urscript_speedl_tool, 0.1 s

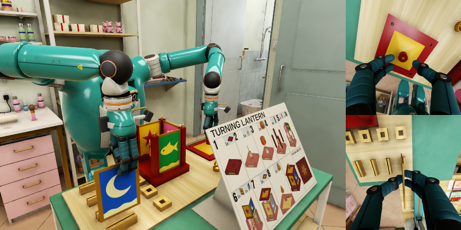R -120 275 458, 0 100 -1, 62 -1 -79, 0, tips 0 -8 145, 12 7 146, -12 6 147. L 163 366 895, 0 100 0, -48 0 -88, 38, tips 0 28 145, 12 -27 147, -12 -27 146. Base. Camera 459, 0 30 95, 100 1 0

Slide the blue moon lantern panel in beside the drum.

speedl(in_tool([0.098, -0.115, -0.229, -0.05, -0.01, 1.04]), a=5) # right
rq_move(255) # right
set_thumb([0.000, 0.000, 0.000]) # right
set_index([0.000, 0.000, 0.000]) # right
set_middle([0.000, 0.000, 0.000]) # right
speedl(in_tool([0.000, 0.000, 0.000, 0.00, 0.00, 0.00]), a=5) # left
rq_move(179) # left
set_thumb([0.000, 0.000, 0.000]) # left
set_index([0.000, 0.000, 0.000]) # left
set_middle([0.000, 0.000, 0.000]) # left
set_base([0.000, 0.000, 0.00])
